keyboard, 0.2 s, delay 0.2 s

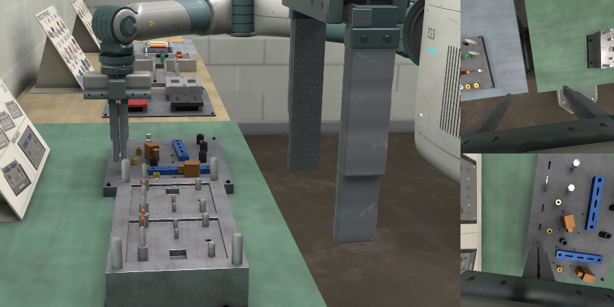R -215 399 1282, 0 100 0, 99 0 11, 2. L 70 157 445, 0 100 0, -12 0 99, 128. Base. Camera 435, 0 29 96, 100 -1 0

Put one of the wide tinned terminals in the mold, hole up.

R> r20 s1 x2
